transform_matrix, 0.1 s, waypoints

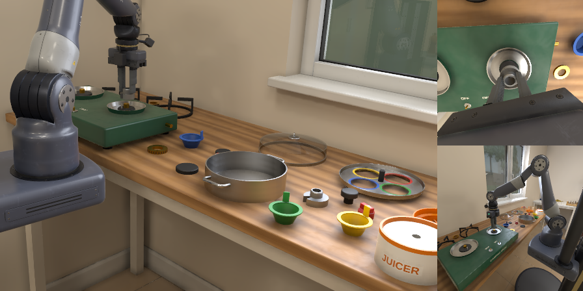R 437 248 989, 0 0 -100, 34 -94 0, 28. Base. Camera -404 -1068 1350, 65 69 -33, 74 -67 5
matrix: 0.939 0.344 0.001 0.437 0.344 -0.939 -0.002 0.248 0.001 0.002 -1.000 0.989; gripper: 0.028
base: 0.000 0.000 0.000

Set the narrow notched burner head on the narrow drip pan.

matrix: 0.943 0.333 0.002 0.436 0.333 -0.943 0.000 0.251 0.002 0.000 -1.000 0.972; gripper: 0.016
base: 0.000 0.001 0.000
